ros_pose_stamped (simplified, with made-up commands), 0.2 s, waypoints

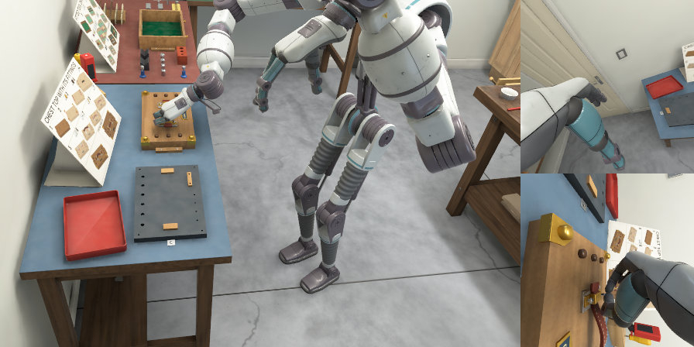R 650 -356 868, 31 -67 -67, 92 40 3, 0, tips 24 46 133, 28 68 136, 9 56 78. L 646 427 1415, 0 0 -100, -100 0 0, 119, tips 21 14 152, 30 -130 154, 6 -130 154. Base. Camera 1180 1110 1906, -45 -63 -64, -86 51 10
right_pose: {position: {x: 0.6503, y: -0.3561, z: 0.8683}, orientation: {x: 0.505, y: 0.762, z: -0.212, w: 0.346}}
right_gripper: {position: 0.0000}
right_thumb: {thumb_x: 0.0240, thumb_y: 0.0457, thumb_z: 0.1332}
right_index: {index_x: 0.0281, index_y: 0.0676, index_z: 0.1356}
right_middle: {middle_x: 0.0089, middle_y: 0.0562, middle_z: 0.0782}
left_pose: {position: {x: 0.6460, y: 0.4273, z: 1.4145}, orientation: {x: 0.706, y: -0.708, z: 0.000, w: 0.000}}
left_gripper: {position: 0.1190}
left_thumb: {thumb_x: 0.0214, thumb_y: 0.0135, thumb_z: 0.1519}
left_index: {index_x: 0.0299, index_y: -0.1296, index_z: 0.1536}
left_middle: {middle_x: 0.0058, middle_y: -0.1301, middle_z: 0.1545}
base: {forward: 0.0000, left: 0.0000, turn_left: 0.000}

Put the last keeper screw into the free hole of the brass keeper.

right_pose: {position: {x: 0.6503, y: -0.3561, z: 0.8644}, orientation: {x: 0.505, y: 0.762, z: -0.212, w: 0.346}}
right_thumb: {thumb_x: 0.0252, thumb_y: 0.0514, thumb_z: 0.1304}
right_index: {index_x: 0.0288, index_y: 0.0627, index_z: 0.1331}
right_middle: {middle_x: 0.0089, middle_y: 0.0556, middle_z: 0.0788}
left_pose: {position: {x: 0.6461, y: 0.4273, z: 1.4144}, orientation: {x: 0.706, y: -0.708, z: 0.000, w: 0.000}}
